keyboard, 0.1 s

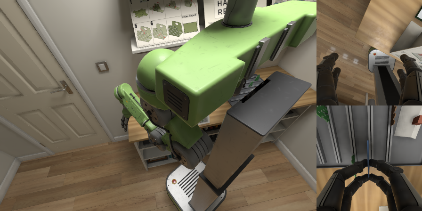R 543 827 933, 0 100 1, 16 1 -99, 0, tips 19 -7 146, 18 5 146, -18 5 146, -18 -6 146. L -224 713 544, 0 100 0, 80 0 60, 126, tips 18 74 147, 18 -74 147, -18 -74 147, -18 74 147. Base. Camera 932, -7 73 68, 100 10 0

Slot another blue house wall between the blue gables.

R> a17 r8 w13 e3
